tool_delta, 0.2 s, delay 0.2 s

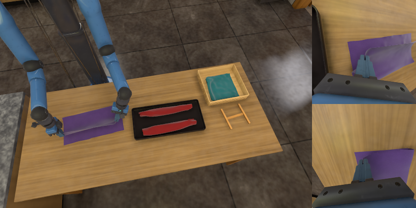R -603 1055 316, 7 98 -20, -27 21 94, 2. L -271 1057 416, -36 88 -32, -93 -34 11, 3. Base. Camera 1121, -2 90 44, 100 2 0

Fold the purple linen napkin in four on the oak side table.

R504492524497501500498 L504484519504497498499 B500500500
